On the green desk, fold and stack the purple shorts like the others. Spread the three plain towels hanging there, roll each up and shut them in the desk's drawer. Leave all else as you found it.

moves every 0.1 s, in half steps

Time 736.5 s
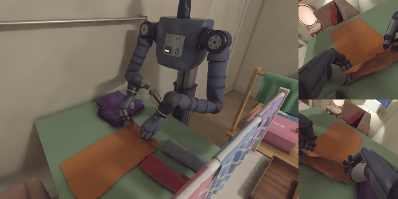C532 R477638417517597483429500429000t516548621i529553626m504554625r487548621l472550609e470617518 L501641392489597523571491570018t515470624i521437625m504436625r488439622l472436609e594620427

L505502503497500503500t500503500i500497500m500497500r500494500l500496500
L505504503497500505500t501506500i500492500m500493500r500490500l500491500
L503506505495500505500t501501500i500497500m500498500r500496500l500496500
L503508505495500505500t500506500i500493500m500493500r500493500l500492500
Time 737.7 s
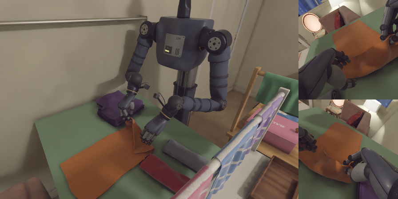C532 R477638417517597483429500429000t516548621i529553626m504554625r487548621l472550609e470617518 L503646394480597515571503570051t515486625i521420625m504420625r488420622l472417609e602620434

R500502500502500498500 L480502481t500497500i500503500m500503500r500502500l500503500
R500502500503500495500 L461502464500500498500t501492499m500502500r500506500l500506500
R498504500505500495500 L456502459503500497500t500495500i500503500m500503500r500503500l500503500
R498506500505500495500 L457504462t500496500i500502500m500501500r500505500l500505500
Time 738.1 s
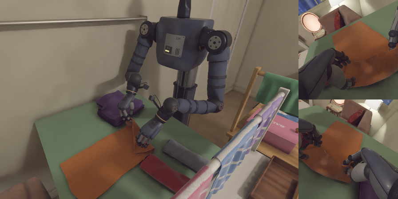C532 R477638417520597485429504429000t516548621i529553626m504554625r487548621l472550609e470616517 L496646387482597516571502570043t515480624i521423625m504422625r488424622l472422609e594620429

R500506500505500495500 L462506467502500498500t501487498i500508499m500504499r500504500l500504500
R502506500505500495500 L469506472t500496500i500505500m500505500r500506500l500505500
R502506500505500495500 L473506475500500498500t500497500i500505500r500505500l500505500
R500508500505500495500 L476508480500500498500t499500501i500504501m500507501r500506500l500505500
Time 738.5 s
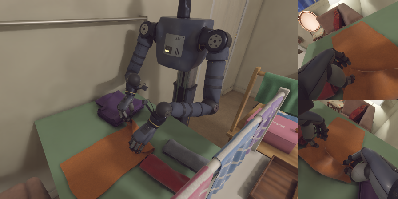C532 R477640417523597489430509430000t516548621i529553626m504554625r487548621l472550609e470616516 L489648381483597518571500570031t515474624i521429625m504427625r488430622l472427609e585619423

R500510500505500495500 L483510486502500498500t500498500i500504500m500505500r500505500l500505500e484492482
R500508502505500495500 L490510490502498498500t500497500i500505500m500505500e494492480
R502508502506500493500 L495514493500498498500m500501500e497494487
R502510500506500493500 L498520498500500498500t501488497i499507498m500503499
